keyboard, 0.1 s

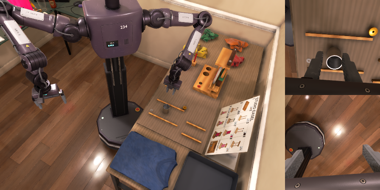R -437 841 573, 0 100 0, -95 0 -30, 110. L 230 1053 836, -1 100 -1, 88 0 -48, 35. Base. Camera 2000, 3 80 61, 100 -3 0

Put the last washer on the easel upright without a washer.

L> a21 f15 s9
